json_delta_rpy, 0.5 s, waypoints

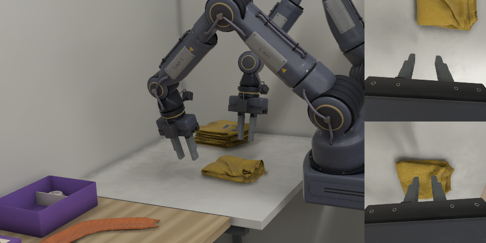R 404 -51 878, 3 17 -98, -100 7 -2, 23. L 496 153 869, -14 -26 -96, -98 18 9, 40. Base. Camera -308 1589 1362, 48 -85 -23, -87 -48 -5

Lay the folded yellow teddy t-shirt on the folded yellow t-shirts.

{"right": {"position": {"x": 81.0, "y": -2.7, "z": -40.0}, "rotation": {"roll": 2.8, "pitch": 8.9, "yaw": -1.3}, "grip": 0.34}, "left": {"position": {"x": 0.0, "y": -91.8, "z": -31.9}, "rotation": {"roll": 1.4, "pitch": 5.4, "yaw": 2.6}}}
